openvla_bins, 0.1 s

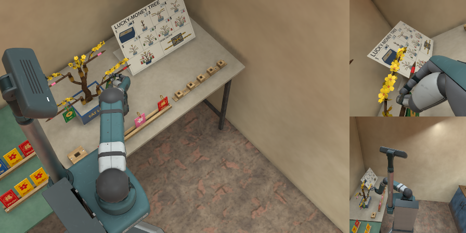R -292 -193 2348, -65 -46 60, 75 -47 46, 0, tips 16 36 124, 18 51 125, 7 45 63. Base. Camera 2172, -1 -48 -88

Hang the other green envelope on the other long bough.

128 128 128 128 128 128 0 128 126 128 128 130 128 128 128 128 128 128 128
